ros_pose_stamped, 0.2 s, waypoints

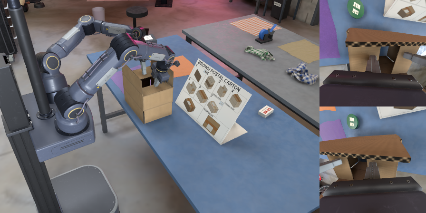R 550 -94 196, -6 34 -94, -1 -94 -34, 0. L 551 46 197, -5 -35 -94, -1 -94 35, 0. Base. Camera -128 -1262 1083, 41 68 -61, 86 -51 1
right_pose: {position: {x: 0.5498, y: -0.0940, z: 0.1963}, orientation: {x: -0.984, y: -0.002, z: 0.029, w: 0.175}}
right_gripper: {position: 0.0000}
left_pose: {position: {x: 0.5510, y: 0.0460, z: 0.1968}, orientation: {x: 0.984, y: -0.010, z: -0.023, w: 0.176}}
left_gripper: {position: 0.0000}
base: {forward: 0.0000, left: 0.0000, turn_left: 0.000}

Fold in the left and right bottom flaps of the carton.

right_pose: {position: {x: 0.5487, y: -0.0937, z: 0.1926}, orientation: {x: -0.984, y: -0.003, z: 0.031, w: 0.176}}
right_gripper: {position: 0.0045}
left_pose: {position: {x: 0.5508, y: 0.0457, z: 0.1924}, orientation: {x: 0.984, y: -0.011, z: -0.025, w: 0.177}}
left_gripper: {position: 0.0022}
base: {forward: 0.0001, left: -0.0001, turn_left: 0.000}
